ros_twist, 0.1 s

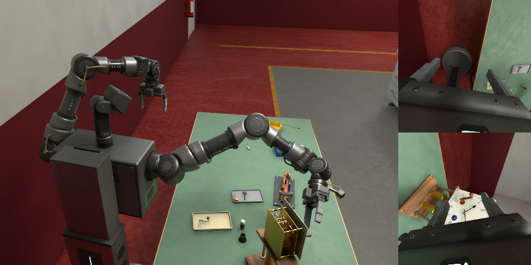R -5 -807 250, -88 7 -47, -46 -29 84, 74. L 456 -38 371, 0 0 -100, 0 -100 0, 110. Base. Camera -935 -640 1105, 84 22 -50, 26 -97 1

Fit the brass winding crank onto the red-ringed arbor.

right_twist: {linear: {x: 0.012, y: -0.006, z: 0.001}, angular: {x: 0.00, y: 0.00, z: 0.00}}
right_gripper: {position: 0.074}
left_twist: {linear: {x: 0.000, y: 0.000, z: 0.000}, angular: {x: 0.00, y: 0.00, z: 0.00}}
left_gripper: {position: 0.110}
cmd_vel: {linear: {x: 0.000, y: 0.000}, angular: {z: 0.00}}
